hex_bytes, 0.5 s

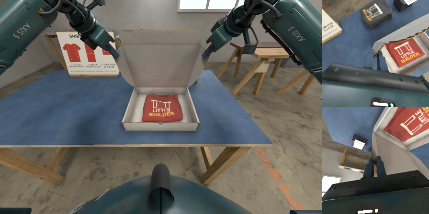R 186 130 469, -21 76 61, -75 27 -60, 10. L -190 131 472, 22 78 59, 76 25 -61, 11. Base. Head 0 42. Camera 423, 0 67 74, 100 0 0

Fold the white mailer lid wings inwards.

8068458128A980D9D9EBC7F58508128B2805624EC1800800800800800
